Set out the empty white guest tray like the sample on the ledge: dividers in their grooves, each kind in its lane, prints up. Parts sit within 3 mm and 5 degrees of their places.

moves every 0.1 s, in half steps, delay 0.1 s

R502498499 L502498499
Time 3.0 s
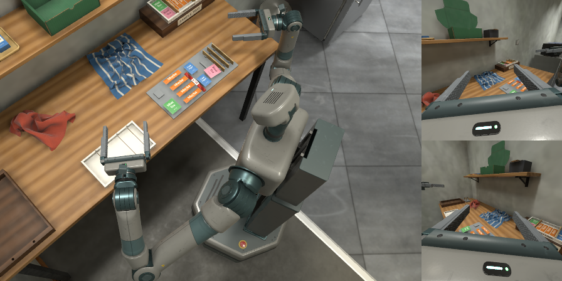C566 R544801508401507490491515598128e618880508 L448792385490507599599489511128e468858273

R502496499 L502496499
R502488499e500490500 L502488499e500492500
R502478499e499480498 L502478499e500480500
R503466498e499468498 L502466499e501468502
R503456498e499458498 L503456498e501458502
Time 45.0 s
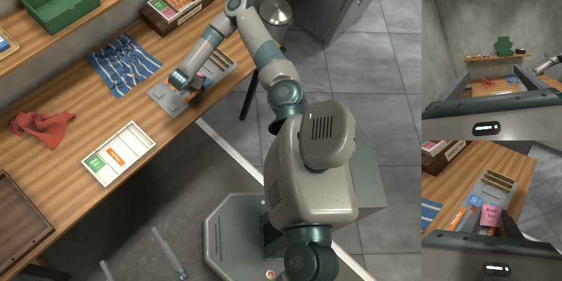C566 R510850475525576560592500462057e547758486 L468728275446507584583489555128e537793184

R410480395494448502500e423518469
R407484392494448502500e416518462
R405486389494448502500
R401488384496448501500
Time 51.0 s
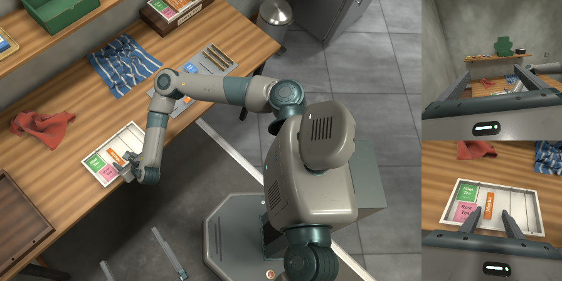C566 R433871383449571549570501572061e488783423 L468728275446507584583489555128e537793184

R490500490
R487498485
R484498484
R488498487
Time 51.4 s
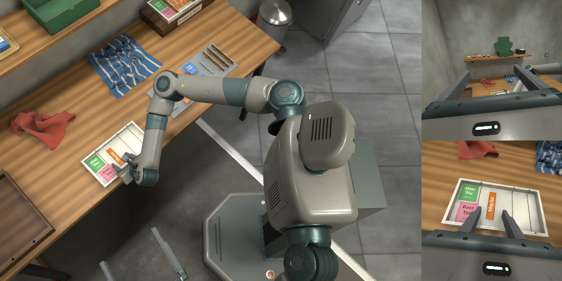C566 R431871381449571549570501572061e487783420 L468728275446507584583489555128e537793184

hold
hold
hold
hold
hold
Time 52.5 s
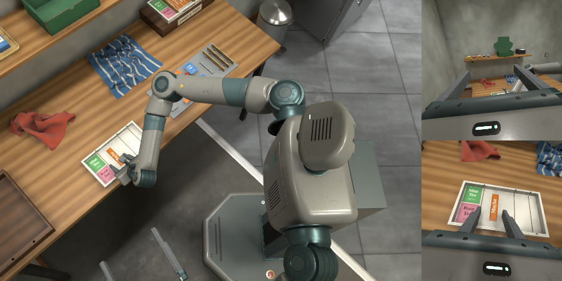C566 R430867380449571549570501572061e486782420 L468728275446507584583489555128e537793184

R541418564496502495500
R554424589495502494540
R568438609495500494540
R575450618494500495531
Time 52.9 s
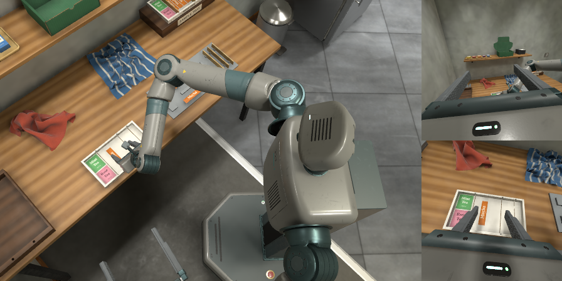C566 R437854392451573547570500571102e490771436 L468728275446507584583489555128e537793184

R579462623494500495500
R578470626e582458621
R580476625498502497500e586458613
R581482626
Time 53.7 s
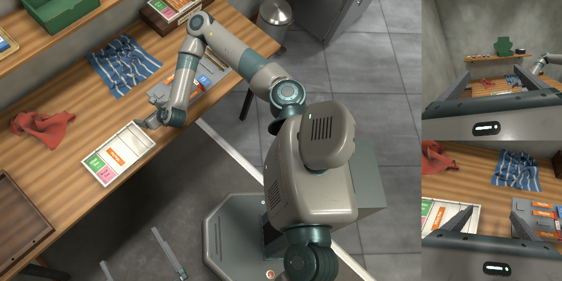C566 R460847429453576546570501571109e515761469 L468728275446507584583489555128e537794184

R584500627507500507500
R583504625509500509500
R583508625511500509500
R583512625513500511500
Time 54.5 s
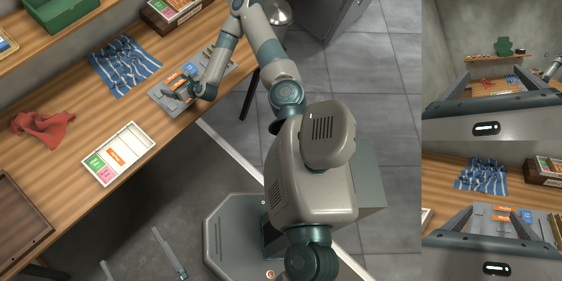C566 R487852471446564554571501571109e558754490 L468728275446507584583489555128e537794184

R543542563507500507500
R529542541506500505500
R517530520
hold
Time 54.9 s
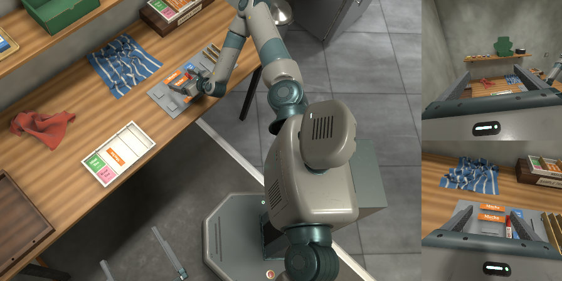C566 R492858479443561556571500571109e561755490 L468728275446507584583489555128e537794184

hold
hold
hold
hold
hold
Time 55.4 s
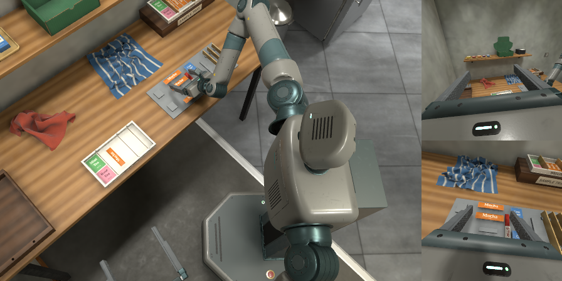C566 R493860480443560556571500571109e560756490 L468728275446507584583489555128e537793184

hold
R500498497
R499498496
hold
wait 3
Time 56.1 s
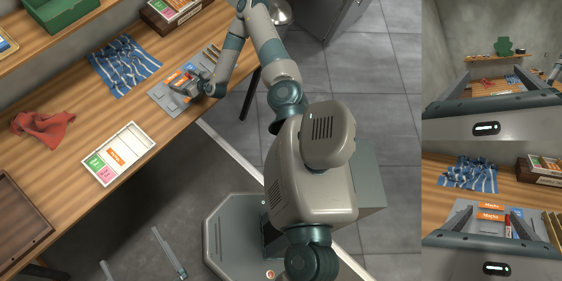C566 R492860479443560556571500571109e560756490 L468728275446507584583489555128e537793184

R496518505
R488538511
R487548512
R488544511
R495530506
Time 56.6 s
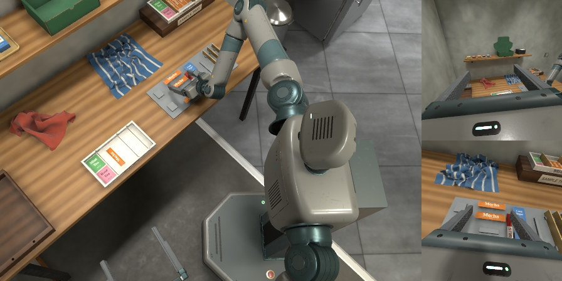C566 R491864481443560556571500571109e557758489 L468728275446507584583489555128e537793184

hold
hold
R502500499500500500497
hold
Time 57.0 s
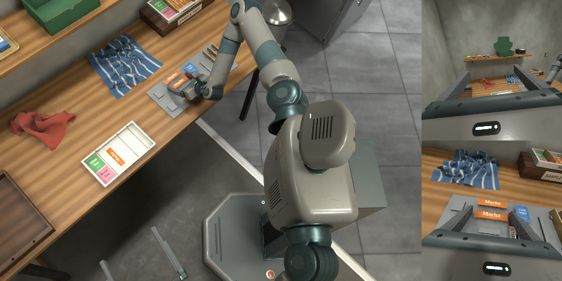C566 R490868482443560556571500571109e555760488 L468728275446507584583489555128e537793184

R502498499500500500497
hold
R502496499500500500497
hold
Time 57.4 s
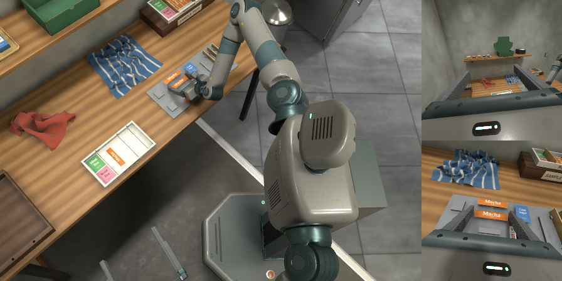C566 R490868482443560556571500571100e555760488 L468728275446507584583489555128e537793184

R502498499500500500497
hold
hold
R502498499500500500497
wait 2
R499474496
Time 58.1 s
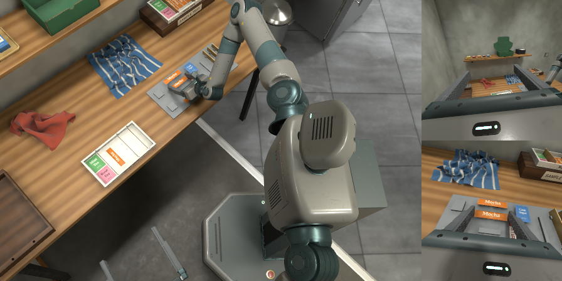C566 R490868481444560556571500571098e555760488 L468728275446507584583489555128e537794184

R493450487499498498500
R477426465498492497500
R458416439494486495500
R440420413493480493500
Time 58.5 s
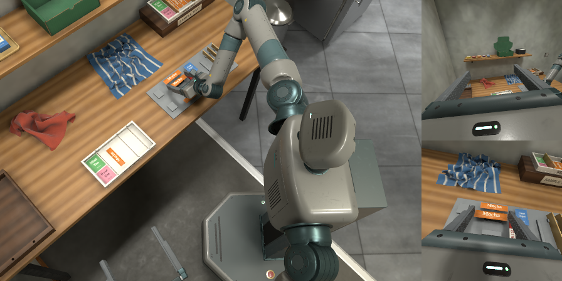C566 R488861479443562555569500572098e557757489 L468728275446507584583489555128e537794184

R428432397491474491500
R420448385493470490500
R415458379494466492500e443502487
R413468376494464492500e429504480
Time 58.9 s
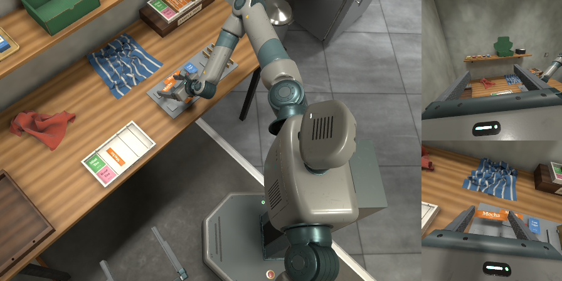C566 R476851463440567544559500581098e556755489 L468728275446507584583489555128e537794184

R413472373495460494500
R413480373495456494500
R415484372496454495500
R418490376499450498500
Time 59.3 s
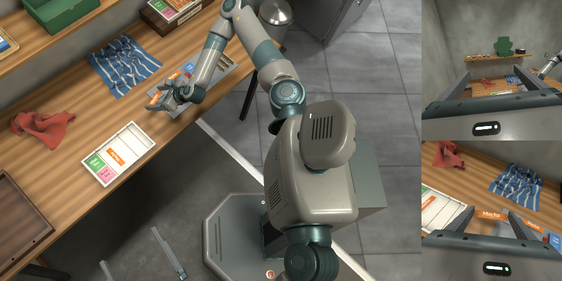C566 R461847441434571526537500593098e543756485 L468728275446507584583489555128e537793184

R422492381500450500500
R426498388500448503500e437502471
R430498393500448503500e445500475
R435502399498448504500e450500475
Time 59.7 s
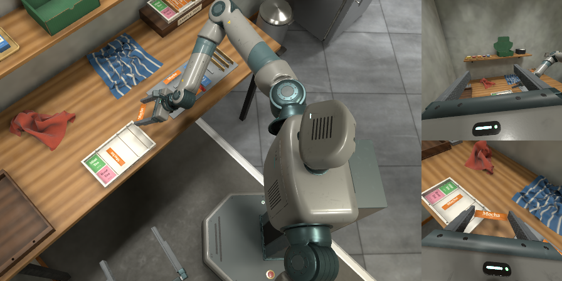C566 R448847422429570507510500599098e533757481 L468728275446507584583489555128e537793184

R438504404499448506500e452500475
R443506408497450507500
R446508411499450508500
R448510414497450507500
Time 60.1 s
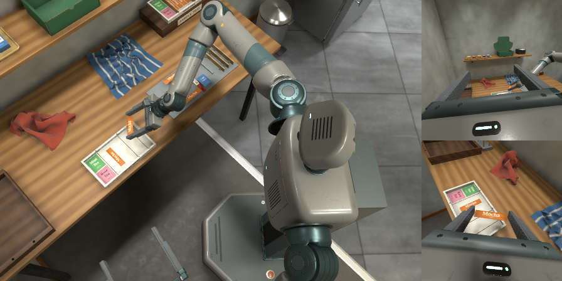C566 R440848409428569489486500599098e527757478 L468728275446507584583489555128e537793184

R449514416497448507500
R450518420496448508500
R451522422496450508500
R454528422496450508500
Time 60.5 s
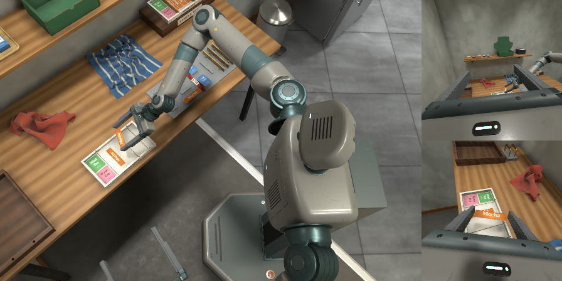C566 R430851394432565466456500590098e519758472 L468728275446507584583489555128e537793184

R456532426496452508500
R461540432496456508500
R465544441495462506500
R477548458496472505500
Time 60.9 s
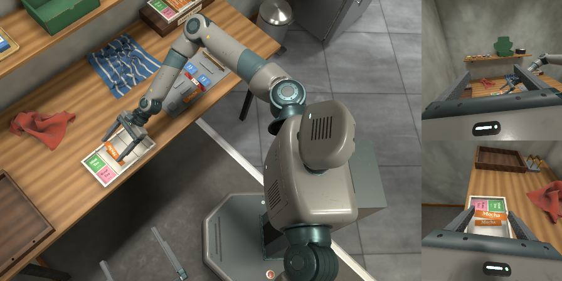C566 R423856384439562450437500578098e513762467 L468728275446508584583489555128e537793184

R486544473497480502500
R495532486
hold
hold
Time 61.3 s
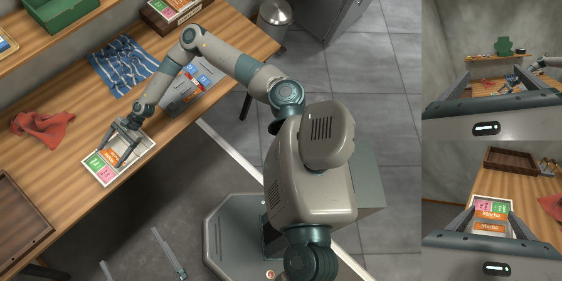C566 R421863380445560443429501570098e510770462 L468728275446507584583489555128e537793184

hold
R500498500
hold
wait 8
R501514502501500502500
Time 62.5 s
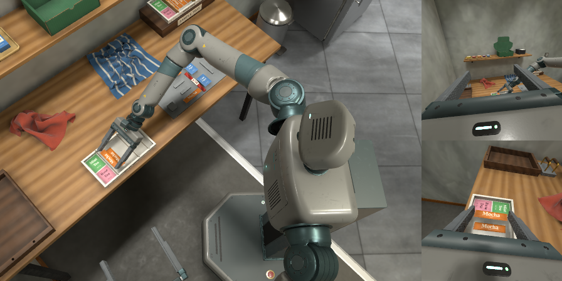C566 R421863380444560443429501570098e510770462 L468728275446507584583489555128e537793184

R501528502
R501540502
R503538500
R503528500
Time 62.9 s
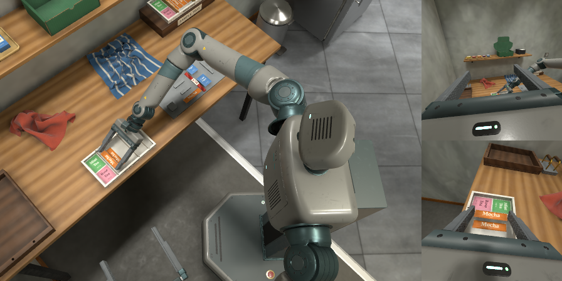C566 R420869380444560443429500570098e510775460 L468728275446507584583489555128e537793184

R503514500500500500507
hold
hold
hold
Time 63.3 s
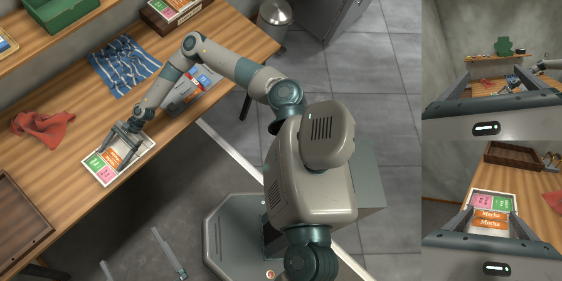C566 R420871380444560443429500570105e511777460 L468728275446507584583489555128e537793184

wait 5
R503498500
hold
hold
R503478500
R504456502
R512432513500506503500
R525418528498512501500
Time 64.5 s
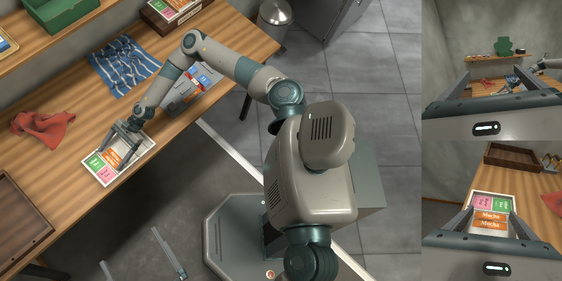C566 R421867380444560443429500570105e511775461 L468728275446507584583489555128e537793184

R547418555497524502500
R565420576497532502460
R582434594498540504460
R589444603498544504460
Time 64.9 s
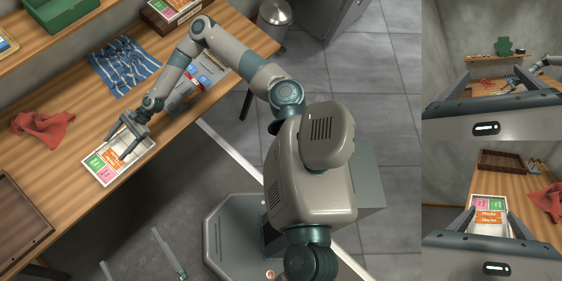C566 R429853391435559452441500581065e522765473 L468728275446507584583489555128e537793184

R593456608498546504461
R593464613498548501500
R595470614499548498500
R595474614500550497500
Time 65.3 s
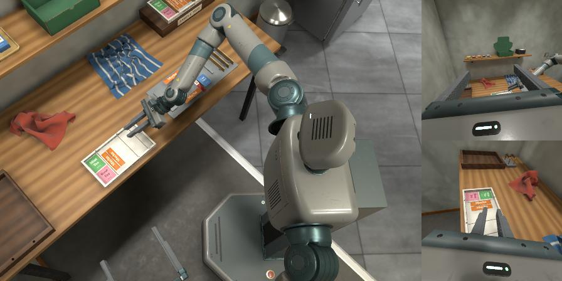C566 R444848408424558470463500593026e541762483 L468728275446507584583489555128e537793184

R596480613503550493500
R596484613503550490500
R595488611502548486500
R591492609501548484500
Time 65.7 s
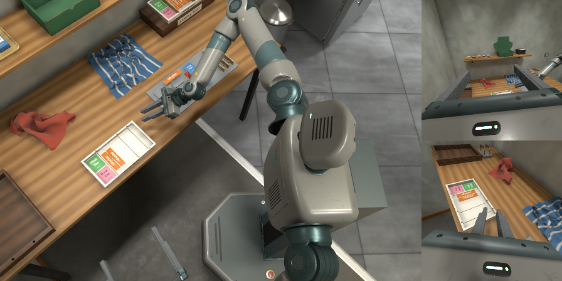C566 R459845426422562492490500599026e555757489 L468728275446507584583489555128e537794184

R592496607500546480500
R589498603499546478500
R586500603497544475500
R584502600496544474500
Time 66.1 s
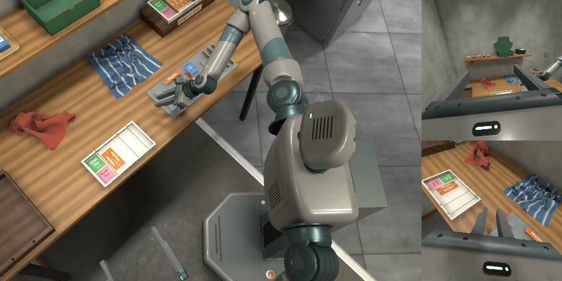C566 R472845443429570510515500599026e565751491 L468728275446507584583489555128e537794184

R582504596493542473500
R581506595492540471500
R579508593489540471500
R578510591489540471500
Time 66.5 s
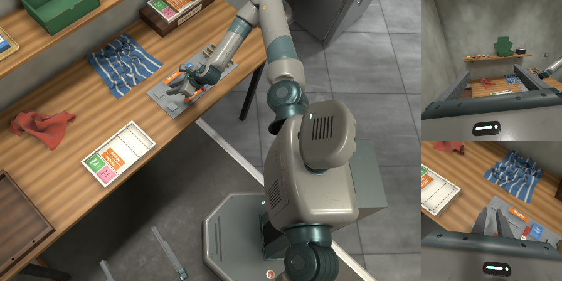C566 R485846459445581521537501593026e574744493 L468728275446507584583489555128e537794184

R576512588486538471500
R575516587483538470500
R575520587482538471500
R572524583482536471500e532484499
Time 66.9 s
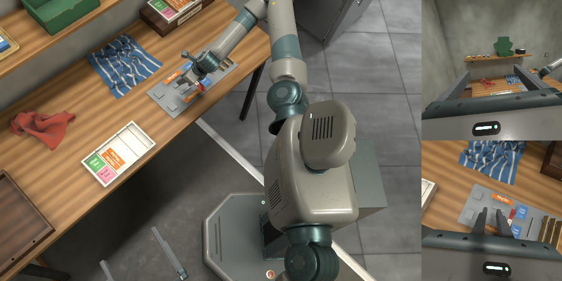C566 R496848473463590524555501583026e581739493 L468728275446507584583489555128e537794184

R567528575482532476500
R558532564483528480500
R544536547487522485500
R532536534490516490500
